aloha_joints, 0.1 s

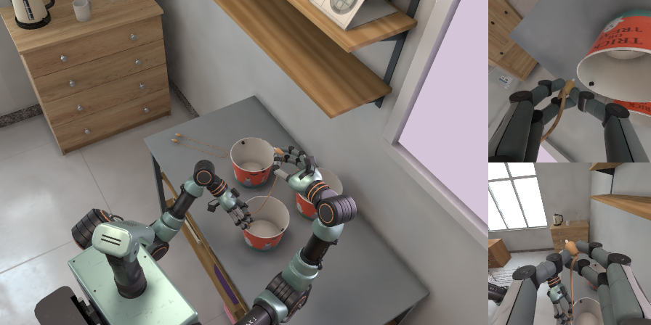R joints 70 -5 92 74 -96 74, 548 18 614, 15 98 -15, 99 -16 -4, 0, tips 0 -6 144, 12 17 148, -12 -1 142. L joints 24 3 115 50 -108 -101, 524 89 220, 26 -69 -68, 70 62 -36, 0, tips 0 8 143, 12 -14 147, -12 4 140. Torso joints 696. Base. Camera -88 -508 1576, 44 46 -77, 75 -66 4
[0.415, 0.059, 2.003, 0.874, -1.888, -1.765, 0.00, 0.000, 0.008, 0.143, 0.012, -0.014, 0.147, -0.012, 0.004, 0.140, 1.215, -0.081, 1.609, 1.293, -1.672, 1.287, 0.00, 0.000, -0.006, 0.144, 0.012, 0.017, 0.148, -0.012, -0.001, 0.142, 0.696, 0.000, 0.000, 0.000]

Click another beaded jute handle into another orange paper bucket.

[0.388, 0.166, 2.028, 0.962, -1.825, -1.722, 0.00, 0.000, -0.018, 0.125, 0.012, 0.016, 0.132, -0.012, 0.014, 0.134, 1.066, -0.005, 1.718, 1.319, -1.674, 1.270, 0.00, 0.000, 0.006, 0.137, 0.012, -0.003, 0.140, -0.012, -0.003, 0.141, 0.696, 0.000, 0.000, 0.000]
